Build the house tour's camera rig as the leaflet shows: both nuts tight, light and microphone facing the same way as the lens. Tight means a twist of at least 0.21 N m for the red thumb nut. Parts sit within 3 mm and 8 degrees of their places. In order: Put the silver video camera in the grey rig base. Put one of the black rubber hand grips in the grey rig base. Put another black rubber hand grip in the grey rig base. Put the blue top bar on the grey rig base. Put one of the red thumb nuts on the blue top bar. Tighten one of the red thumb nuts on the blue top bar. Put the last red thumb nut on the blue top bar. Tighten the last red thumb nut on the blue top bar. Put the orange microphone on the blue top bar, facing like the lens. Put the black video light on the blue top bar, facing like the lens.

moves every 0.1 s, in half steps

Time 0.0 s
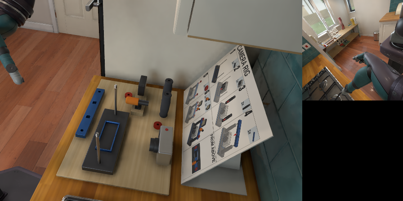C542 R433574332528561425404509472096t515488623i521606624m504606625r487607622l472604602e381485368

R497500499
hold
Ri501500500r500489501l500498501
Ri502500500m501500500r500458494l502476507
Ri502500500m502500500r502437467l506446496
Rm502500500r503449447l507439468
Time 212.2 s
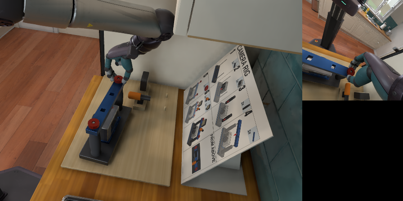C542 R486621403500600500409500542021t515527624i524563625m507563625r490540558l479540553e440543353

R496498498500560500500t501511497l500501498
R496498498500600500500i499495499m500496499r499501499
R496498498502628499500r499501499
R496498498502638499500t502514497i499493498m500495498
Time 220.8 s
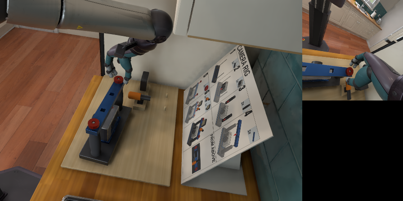C542 R487619403502600501422501562039t515520624i524574626m506574626r490540566l479539559e438541347

hold
hold
hold
R496500498498498501500
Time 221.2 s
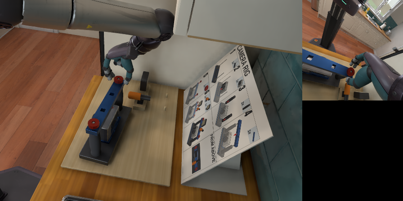C542 R486620403501600501409500542039t515520624i524574626m506574626r490540566l479539559e440544352

R497500499
hold
hold
Rt500505500i500493500m500495500
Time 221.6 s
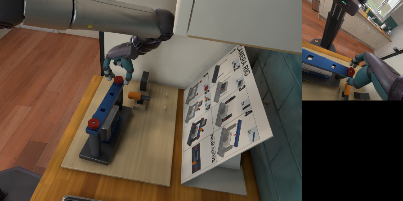C542 R486621403500600501409500541039t515520624i524574626m506574626r490540566l479539559e440544352

hold
Rt500505500i499493500m500494500
Rt500504500i499495500m500494500
Rt499504500
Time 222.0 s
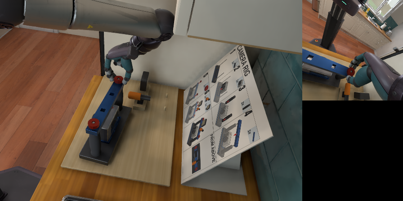C542 R486621403500600500409500541026t516525624i524566626m506567626r490540566l479539559e440544352

Rt499500500m500499500
Rt500507498i500494498m500497498r500500499
Rt501514496i499491497m500494497r500500497l500500497
Rt502519494i499489496m500492496l501500497
Rr500500497
Rt502519494i498489496m499491497r500500497l501501498
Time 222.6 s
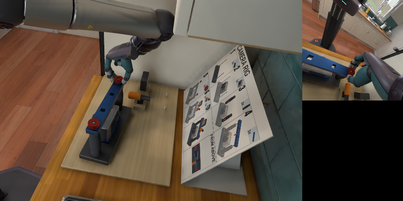C542 R486621403500600500409500541021t515527624i524564625m507564624r490540563l479539556e440544352

Ri498489497l500500498
Rr500500497l500500498
Rl500500498
Rm500492497r500501497l500501498
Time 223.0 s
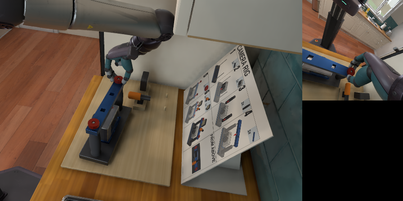C542 R486621403500600500409500541021t515528624i524564626m506564625r490540560l479540554e440544352

R497498499500522500500
R497498499500564500500
R496498498500604500500t502518495r500501498l500501498
R496498498500630500500
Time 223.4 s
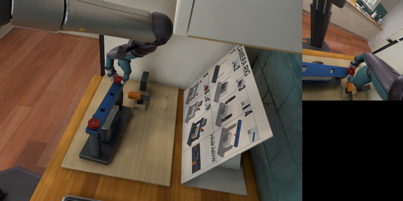C542 R486621403500600500421500561021t515528624i524564626m506564625r490541557l478541552e438541347

R496498498503638501500
R496496498503636501500t503516496i498490497m500493498r499501499
R499496498503634501500i498491497m500494498
R498496497502632499500t503515496i498492498
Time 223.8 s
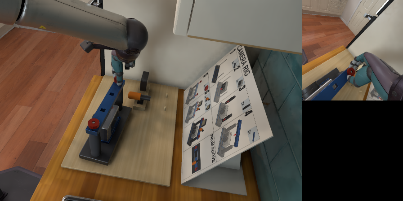C542 R486621403500600500489500599021t515527624i524563625m506564625r490542556l478542551e428530335

R498498497502632499500t503514496r500501500
R496498498502632499500i499493498m500495498
R496498498502632499500t503513497
R496498498500630500500
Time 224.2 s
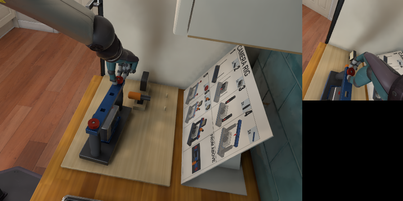C542 R486621403499600500555500584022t515527624i524563626m507564625r490543556l478542551e418515338

R496498498500622500500t503514497
R496498498499608498500i498492498
R496498498501596497500m499494498
R496496498499584498500t504513497
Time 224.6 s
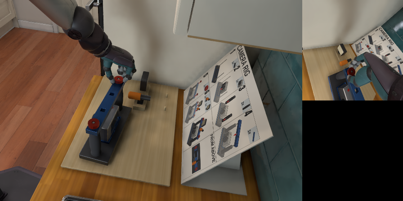C542 R486621403499600501589501546021t514528624i524563626m506565625r490543556l478542551e412501363

R496496498499576498500
R496498498499568498500t504511497
R496498498499564498500i499492497m500494498
R496498498497564499500t503510497
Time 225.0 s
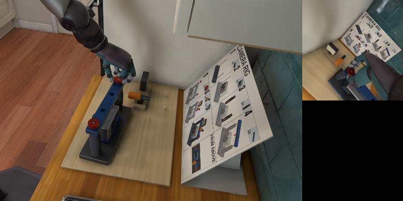C542 R486621403500600502600500504021t516528624i524564626m506565625r490543556l478542551e406499390

R496498498497564499500t502511497i499491497
R496498501497568499500t502514496i498489497m500493498
R497496502497572499500t501517495i497487496m500492497
R497496502497574499500t501518495
